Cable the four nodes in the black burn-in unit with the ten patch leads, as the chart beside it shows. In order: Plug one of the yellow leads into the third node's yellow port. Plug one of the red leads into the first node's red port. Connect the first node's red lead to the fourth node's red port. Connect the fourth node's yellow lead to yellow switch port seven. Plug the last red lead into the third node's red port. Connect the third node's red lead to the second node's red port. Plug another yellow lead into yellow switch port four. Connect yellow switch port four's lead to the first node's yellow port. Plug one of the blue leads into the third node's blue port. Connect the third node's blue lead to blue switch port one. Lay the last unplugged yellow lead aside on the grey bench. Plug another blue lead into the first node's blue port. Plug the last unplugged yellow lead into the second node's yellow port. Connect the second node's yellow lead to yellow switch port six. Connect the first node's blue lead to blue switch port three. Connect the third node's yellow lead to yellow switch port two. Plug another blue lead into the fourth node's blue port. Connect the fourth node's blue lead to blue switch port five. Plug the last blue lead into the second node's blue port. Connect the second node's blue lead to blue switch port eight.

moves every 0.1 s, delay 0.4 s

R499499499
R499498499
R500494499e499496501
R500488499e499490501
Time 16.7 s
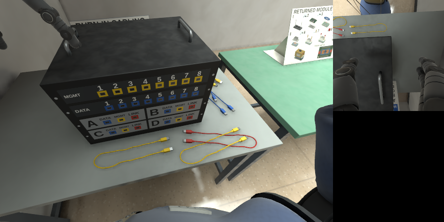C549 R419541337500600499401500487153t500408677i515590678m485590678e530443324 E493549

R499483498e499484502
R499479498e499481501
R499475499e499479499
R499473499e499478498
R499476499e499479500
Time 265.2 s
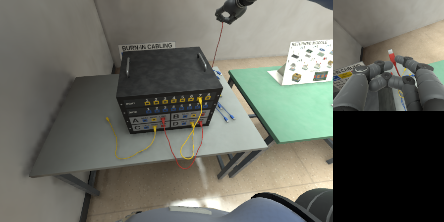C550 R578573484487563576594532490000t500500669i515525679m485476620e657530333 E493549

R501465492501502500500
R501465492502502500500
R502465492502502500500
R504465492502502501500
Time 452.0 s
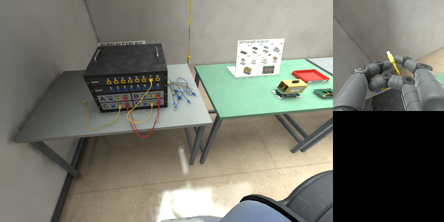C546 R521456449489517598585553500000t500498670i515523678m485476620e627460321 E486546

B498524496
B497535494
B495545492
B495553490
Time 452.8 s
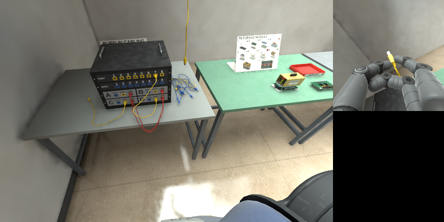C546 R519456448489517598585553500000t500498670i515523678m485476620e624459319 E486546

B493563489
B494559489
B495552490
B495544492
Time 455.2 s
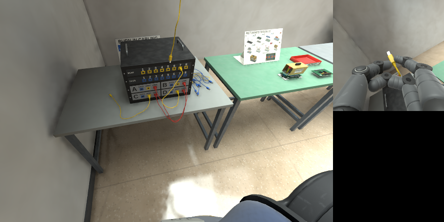C546 R521456449489517598585553501000t500498670i515523678m485476620e627460320 E486546

R498500496498499503500
R498503494497499506500
R498510490498499505500
R497516486
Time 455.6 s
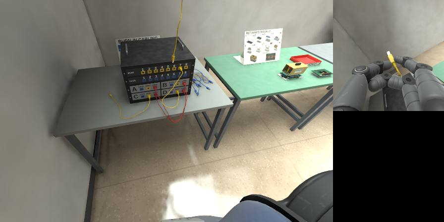C546 R521456449489517598585553501000t500498670i515523678m485476620e627460320 E486546

R497519483
R496520482499499501500
R496521481496496506500e519515498
R498522481493493511500e528524497
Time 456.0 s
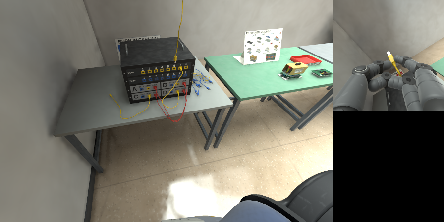C546 R521457448487519597582557500000t500498670i515523678m485476620e629462320 E486546

R500526479492491514500e535533498
R499531476491491515500e537538498
R498535472490491514500e535538497
R496538469490491513500e535540496
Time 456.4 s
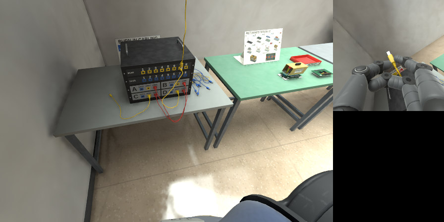C546 R519468440483521596579561501000t500498670i515523678m485476620e634465319 E486546

R495541467490492513500e534540495
R496542468490493512500e531540494
R496542471490493511500e528539494
R495543475489493510500e525538495
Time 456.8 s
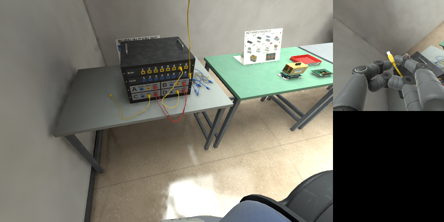C546 R519481431467527591565576501000t500498670i515523678m485476620e646478318 E486546

R495546478489494509500e522537496
R494547480489495509500e520536496
R494547481488496510500e520537496
R494547482487496512500e520539495
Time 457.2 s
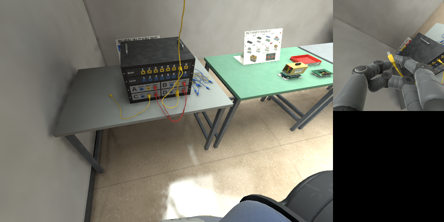C546 R517500418454532583551586495000t500498670i515523678m485476620e658492316 E486546

R495547484488496513500e519541493
R495548485488497513500e520542492
R494549489489497514500e518544492
R492550494490497516500e517546492
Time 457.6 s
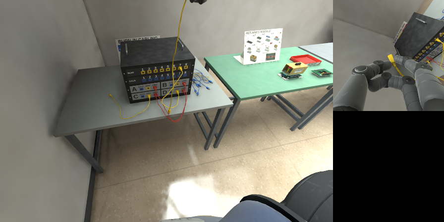C546 R515520409444537574538591483000t500498670i515523678m485476620e665505315 E486546

R492552499491497516500e516546492
R493553503492497516500e513541492
R493553506494497516500
R492553508496498516500
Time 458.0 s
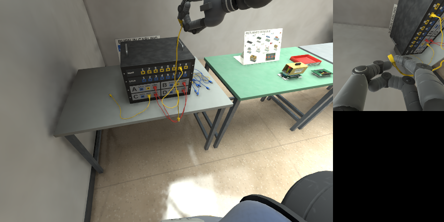C546 R512541403434537565521593469000t500498670i515523678m485476620e671520314 E486546

R493550511498499513500
R493552513498499511500e495522512
R492549516499499509500e491516518
R492548518500499507500e486516523
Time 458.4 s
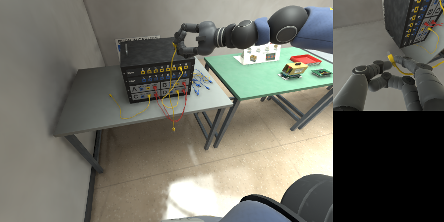C546 R509563404424528559501591458000t500498670i515523678m485476620e675535313 E486546

R492546521500499505500e483515526
R492542524e482512527
R492537525e482511526
R492532523e481511524
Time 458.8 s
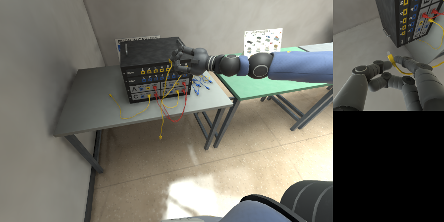C546 R506585410420518557487588454000t500498670i515523678m485476620e673544319 E486546

R493529523e484517520
R493526525e486520518
R493525527e483516520
R493523527500501500500e481511521
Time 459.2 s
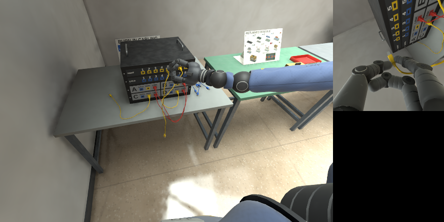C546 R502603420418514556484587454000t500498670i515523678m485476620e665549331 E486546

R493518527
R493515524
R494510518
R496506512
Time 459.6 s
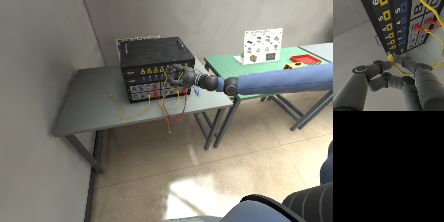C546 R500616431418514556484587454000t500498670i515523678m485476620e658555339 E486546

R497504511
R497503510
R497503510
R497502510
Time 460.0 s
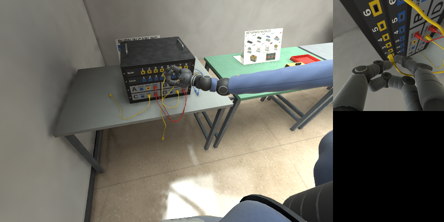C546 R497623441418514556483587454000t500498670i515523678m485476620e651558346 E486546

R497501508
R497500505e493500506
hold
hold
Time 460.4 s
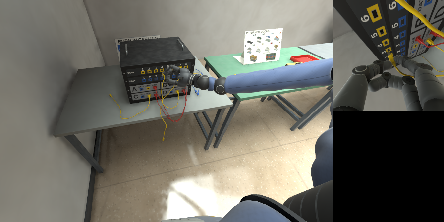C546 R496625447419514556483587454000t500498670i515523678m485476620e648559349 E486546

hold
R500498499
hold
hold
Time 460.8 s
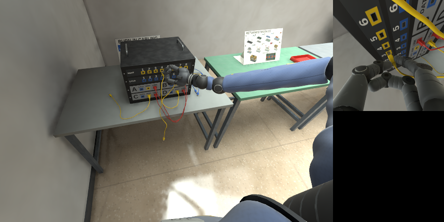C546 R495626450418514556483587455000t500498670i515523678m485476620e646559351 E486546

hold
hold
hold
hold
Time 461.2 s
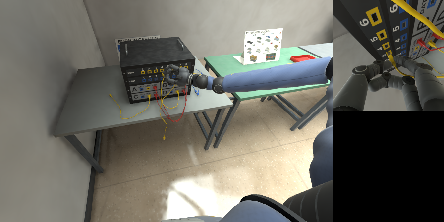C546 R495626450419514556483587454000t500498670i515523678m485476620e646559351 E486546

hold
hold
hold
hold
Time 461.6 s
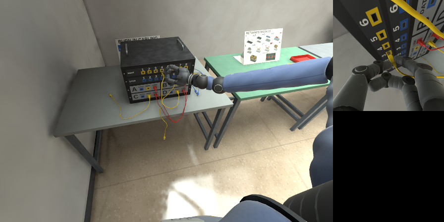C546 R495626450419514556483587454000t500498670i515523678m485476620e646559351 E486546

hold
hold
hold
hold
